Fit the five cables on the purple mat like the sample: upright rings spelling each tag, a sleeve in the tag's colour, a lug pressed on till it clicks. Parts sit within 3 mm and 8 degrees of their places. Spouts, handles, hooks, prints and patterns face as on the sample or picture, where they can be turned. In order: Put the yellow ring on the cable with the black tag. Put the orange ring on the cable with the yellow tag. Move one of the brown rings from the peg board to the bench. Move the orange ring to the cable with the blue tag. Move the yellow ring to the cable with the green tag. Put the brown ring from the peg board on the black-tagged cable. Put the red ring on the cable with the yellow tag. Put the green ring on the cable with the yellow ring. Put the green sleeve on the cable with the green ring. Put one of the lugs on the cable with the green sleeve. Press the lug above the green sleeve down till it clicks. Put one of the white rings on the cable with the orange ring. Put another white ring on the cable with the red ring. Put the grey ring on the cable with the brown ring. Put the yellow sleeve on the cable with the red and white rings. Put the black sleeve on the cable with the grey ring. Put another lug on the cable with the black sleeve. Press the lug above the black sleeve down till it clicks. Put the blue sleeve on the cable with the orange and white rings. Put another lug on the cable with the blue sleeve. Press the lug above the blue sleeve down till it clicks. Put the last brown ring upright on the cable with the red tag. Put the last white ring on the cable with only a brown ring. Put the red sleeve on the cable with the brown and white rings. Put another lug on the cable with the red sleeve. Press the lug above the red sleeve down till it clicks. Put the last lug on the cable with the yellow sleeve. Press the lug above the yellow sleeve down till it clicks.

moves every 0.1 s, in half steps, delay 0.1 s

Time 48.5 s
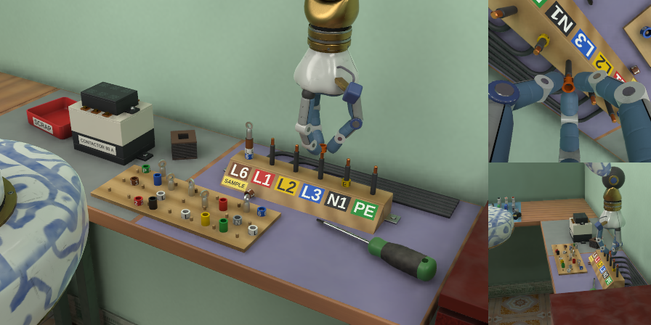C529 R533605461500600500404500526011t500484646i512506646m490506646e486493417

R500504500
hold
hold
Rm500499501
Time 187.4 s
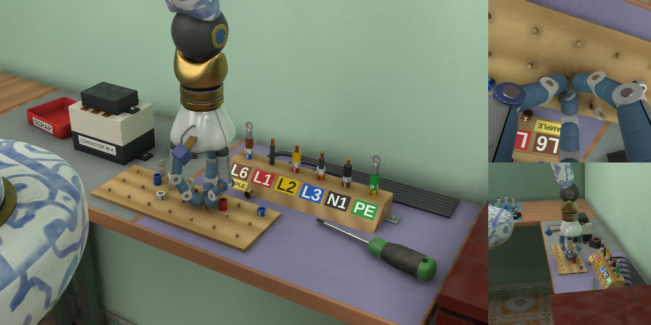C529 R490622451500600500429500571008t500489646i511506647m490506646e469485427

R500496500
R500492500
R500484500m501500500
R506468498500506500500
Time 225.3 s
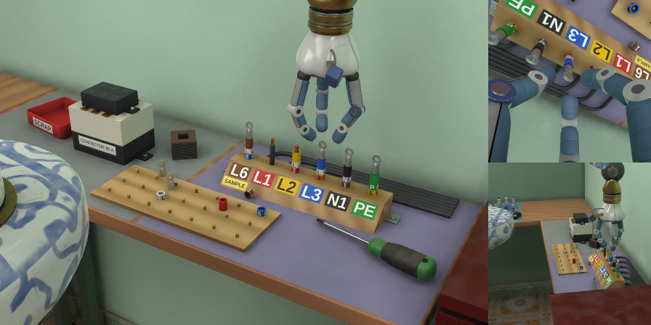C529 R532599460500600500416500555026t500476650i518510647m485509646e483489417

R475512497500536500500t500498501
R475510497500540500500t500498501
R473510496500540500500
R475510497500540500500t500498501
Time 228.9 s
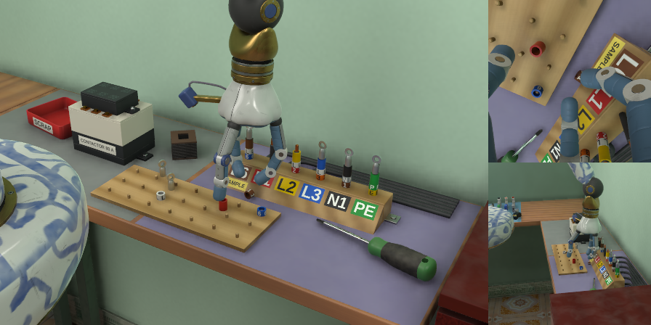C529 R505617458495600492558510581056t500433650i518510647m482510647e464492436

R502500503496500505500t500491498
R502500503494500506500t500491497
R502500503493500504500t500492497
R501500502495500503500t500493497
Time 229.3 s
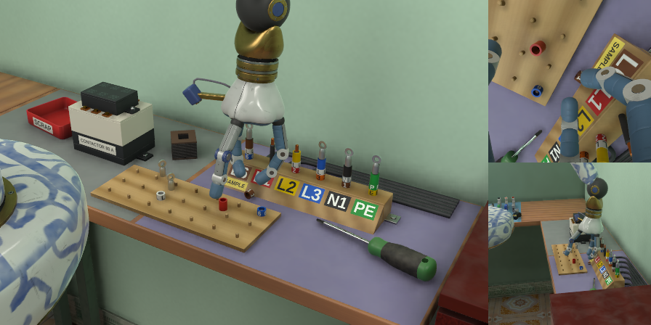C529 R505617458491599488557515581063t500422648i518510647m482510647e465494437

R501500502495500503500
R500500500495500503500
R501500502
hold
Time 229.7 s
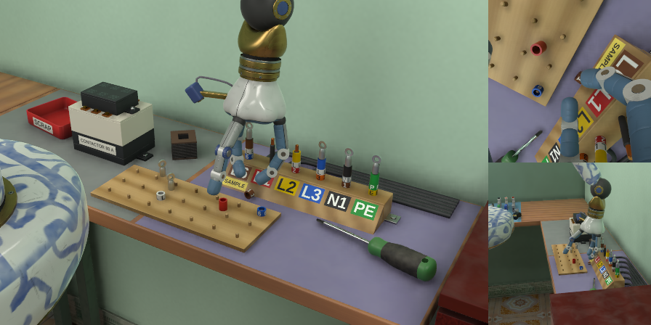C529 R505617459489598484557519580067t500417645i518510647m482510647e465496438

hold
hold
R500510500
R500520500
R500526500
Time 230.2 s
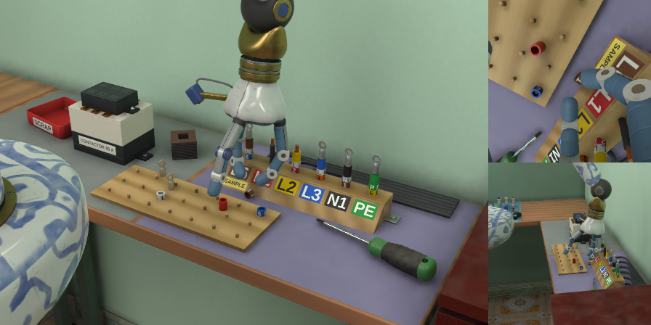C529 R505618459489598484557519580067t500417645i518510647m482510647e465497439

R500526500
R500522500
R500516500
R500510500
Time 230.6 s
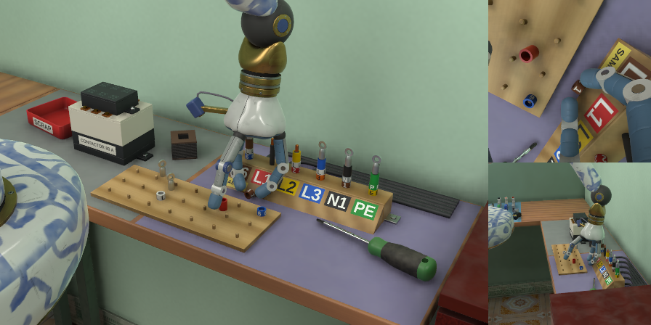C529 R505623459489598484557519580067t500417645i518510647m482510647e467500440

R500506500
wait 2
Ri498500500m503499500
Ri497499500
Ri497500500
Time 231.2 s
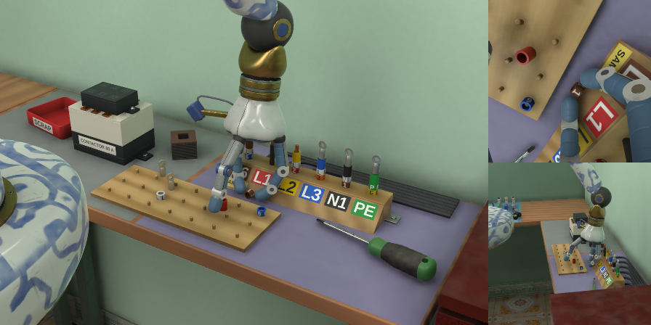C529 R505625459489598484557519580067t500417645i518510647m482510647e467501440

Rm502498500
Rm502498500
Rm502498500
Rm503498500
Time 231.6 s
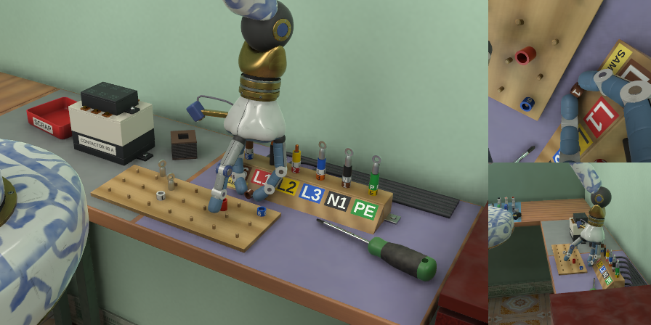C529 R505625459489598484557519580062t500417645i515510647m485508647e467501440

hold
hold
hold
hold
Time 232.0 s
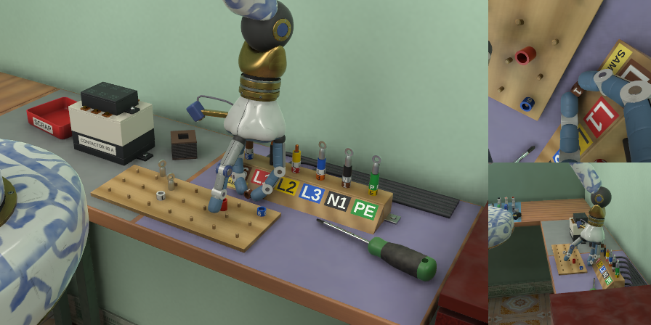C529 R505625459489598484557519580061t500417645i515510647m488507647e467502440

R500498500
R500496500
R499490498
R499486498
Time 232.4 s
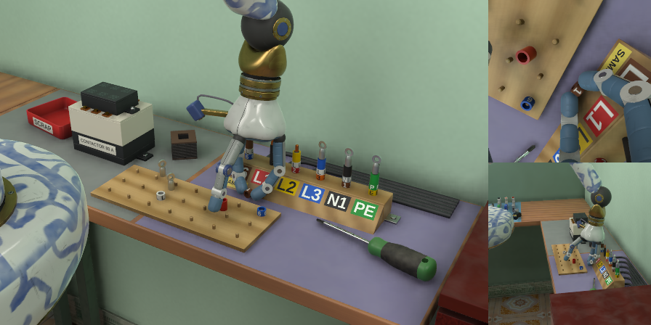C529 R505624459489598484557519580061t500417645i515510647m488507647e467501440

R500478500
R500472500
R500468500
R500466500
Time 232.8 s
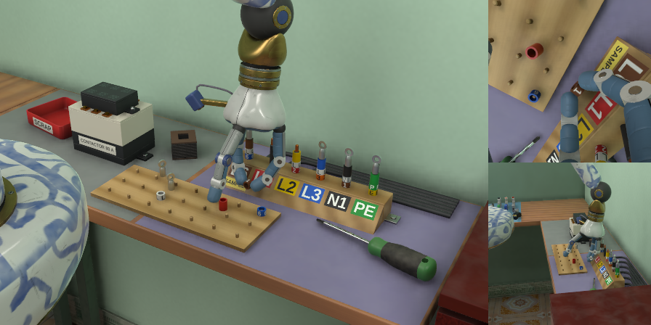C529 R505619459489598484557519580061t500417645i515510647m488507647e466498439

R500478500
hold
hold
hold
R504500491500510500500
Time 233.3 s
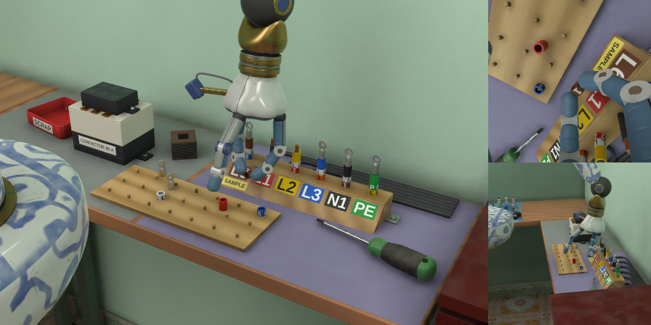C529 R505616459489598484557519580061t500417645i515510647m488507647e465495438

R508500479500520500500
R511502469500528500500
R513502465500532500500
R513504465500534500500
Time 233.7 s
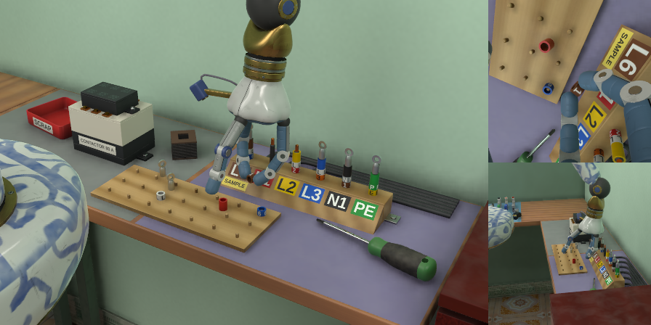C529 R506616455488598486566519573061t500417645i515510647m488507647e466495437

R515504464500536500500
R513502465500536500500
R515502464500536500500
R515502464500534500500e512500490
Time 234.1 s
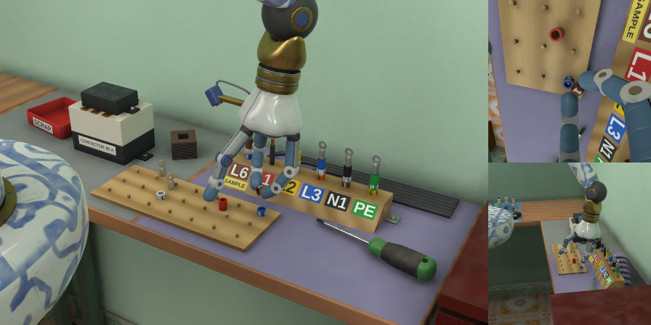C529 R509617448484598489582519554061t500417645i515510647m488507647e470494434

R512504464500534500500e512500490
R513504465500534500500e514498489
R515502464500534500500
R515502464500536500500
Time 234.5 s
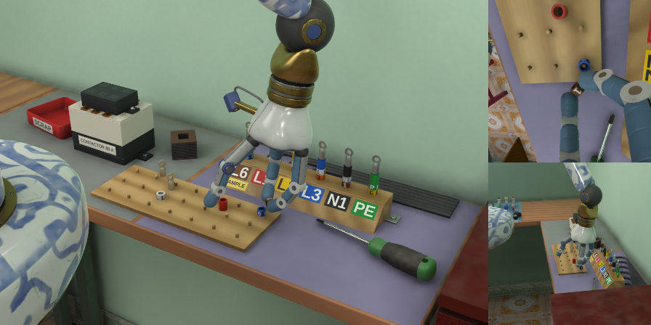C529 R512617441482598494593519532061t500417645i515510647m488507647e473494431

R513502465500536500500
R513504465500534500500
R513504465500534500500
R513502468500530500500
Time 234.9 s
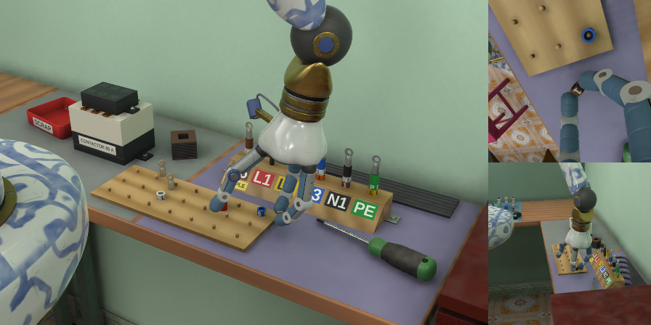C529 R515618434481598499598519507061t500417645i515510647m488507647e477493428

R510502475500524500500
R505512485500514500500
R501522494500506500500
R500524500
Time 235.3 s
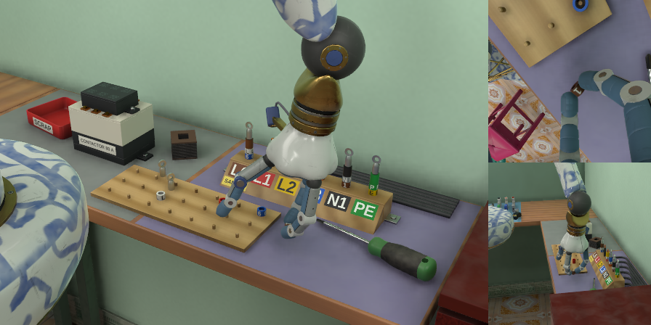C529 R517619429481598502598519490061t500417645i515510647m488507647e480494426

R500518500
R500510500
hold
hold
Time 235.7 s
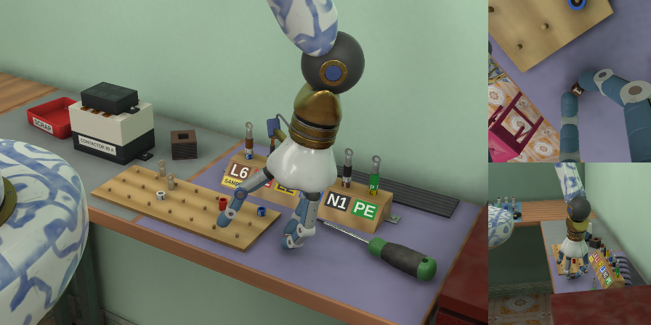C529 R517623429481598502597520489061t500417645i515510647m488507647e482497426

hold
R500502500
R500506500
R500506500
R500504500
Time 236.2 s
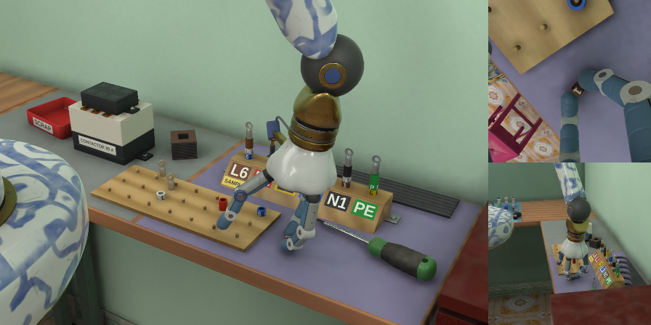C529 R517624429481598502598519489061t500417645i515510647m488507647e482497426

hold
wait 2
Ri499500500
Ri498500500
hold
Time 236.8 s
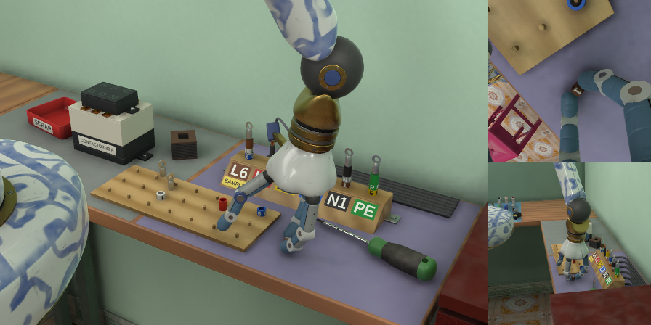C529 R517625429481598502598519489060t500417645i515510647m488507647e482497426

Ri501501500m498502499
Ri503502500m498502500
Ri503501500m498502500
Rm497502500
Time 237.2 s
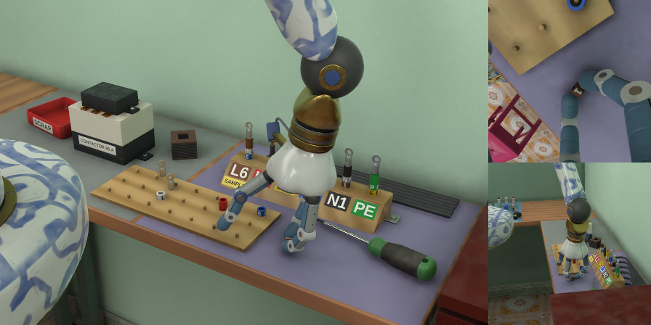C529 R517625429481598502598519489062t500417645i516511647m486508646e482497426

hold
Rm497502500
Ri501500500m497501500
hold
hold
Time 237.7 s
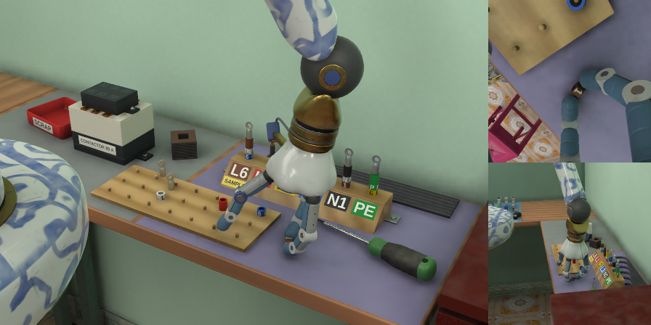C529 R517625429481598502598519489066t500417645i517511646m482510646e482497426

hold
R500496500i499500500
R500492500
R500484500i500500501
R500478500i501500500
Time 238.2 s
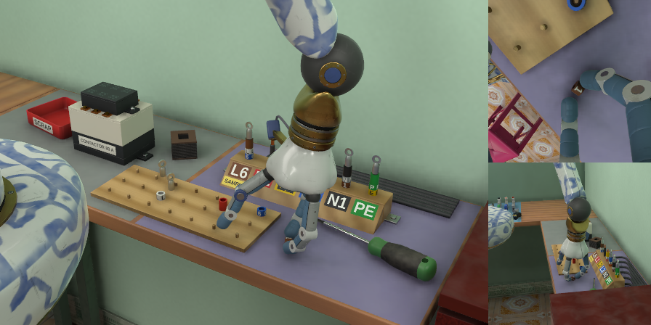C529 R517624429481598502598519489066t500417645i517511646m482510646e482497426

R500474500
R500474500
R499482498
hold
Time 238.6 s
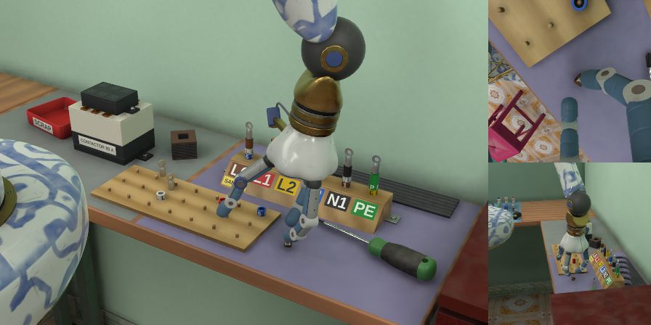C529 R517618429481598502598519489067t500417645i518511647m482510646e480493425

hold
hold
R503500501500484496500t500519501m501500500
R503500501498468494500t500525501
R503498501500460493500t500524500
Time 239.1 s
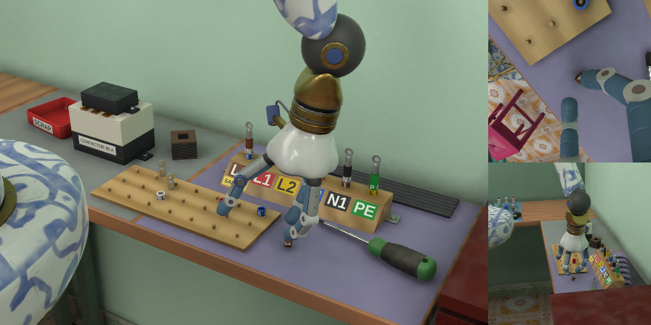C529 R518618428482598501598518493064t500421646i518511647m482510646e479493425

R503498501500460493500t500518500
R502498499500462493500t500515500
R503498501501462494500t500513500e491494501
R503498501503462493500t500512500
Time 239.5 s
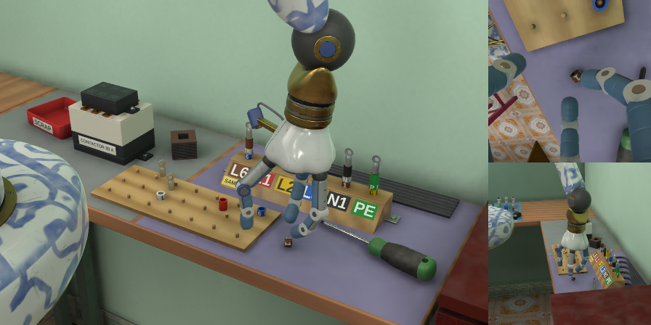C529 R518618428487599497597513521045t500449647i518511647m483510646e478491425

R503498501503462493500t500512500
R502498499503462493500t500512500
R502500499503460493500t500512500
R502500499504460495500t500512500
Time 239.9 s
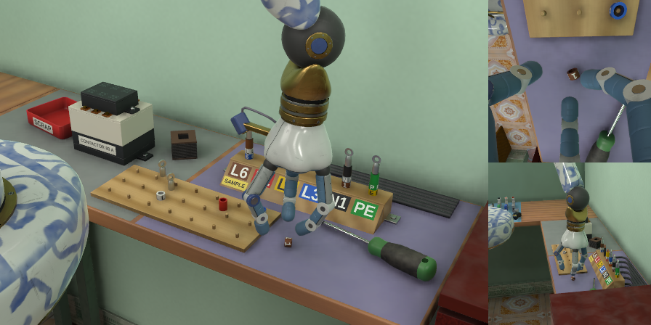C529 R519618428493600496588508547035t500464647i518511647m483510646e477489424

R503498498504462495500t500512500
R503498498506462494500t500502499i496497499m504498499
R502498499506462494500t500501500i500499500m500500501
R503498501505462497500t500501500i499499500m500499500
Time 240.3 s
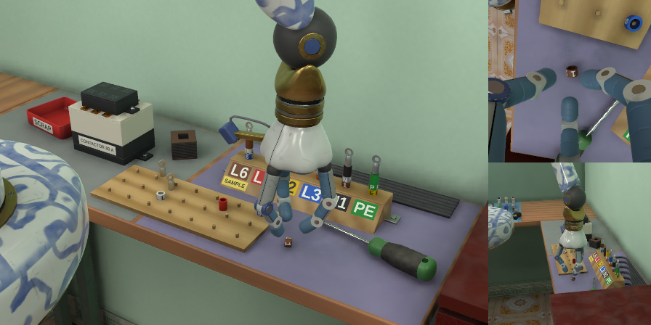C529 R520618428498600498571503570026t500477647i517510646m483510646e478487420

R502500499502462499500t500506499i497498498m503498498
R504498500500462500500t500501500i501501500m499501500
R503498501500462500500t500501500i499500500m501500500
R503498501500460500500t500500501i503502501m497502501
